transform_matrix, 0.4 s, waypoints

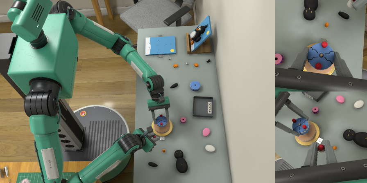R 512 -267 141, 50 43 -75, 66 -75 0, 17. L 543 -151 80, 10 -68 -73, -99 -14 -1, 57. Base. Camera 598 -815 1521, -11 50 -86, 99 2 -11
right matrix: 0.565 0.656 0.500 0.512 0.493 -0.755 0.433 -0.267 0.662 0.001 -0.750 0.141; gripper: 0.017
left matrix: 0.094 -0.990 0.100 0.543 -0.724 -0.137 -0.676 -0.151 0.683 -0.009 -0.730 0.080; gripper: 0.057
base: 0.000 0.000 0.000

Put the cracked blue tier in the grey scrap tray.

right matrix: 0.565 0.656 0.500 0.512 0.493 -0.755 0.433 -0.267 0.661 0.002 -0.750 0.141; gripper: 0.000
left matrix: 0.140 -0.981 0.136 0.549 -0.713 -0.196 -0.673 -0.147 0.687 -0.003 -0.727 0.126; gripper: 0.054
